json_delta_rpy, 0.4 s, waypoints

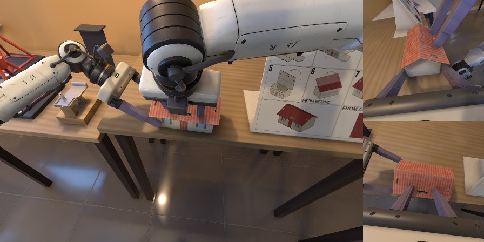R 449 5 83, 48 -6 -87, -11 -99 0, 60. L 509 78 25, -10 -81 -58, -99 12 0, 104. Base. Head 2 49. Camera 148 3 382, 66 3 -75, 4 -100 0

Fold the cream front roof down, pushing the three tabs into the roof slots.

{"right": {"position": {"x": 0.1, "y": 0.0, "z": -2.5}, "rotation": {"roll": 0.2, "pitch": 0.1, "yaw": 0.0}}, "left": {"position": {"x": 1.0, "y": 0.0, "z": 0.0}, "grip": 0.77}}
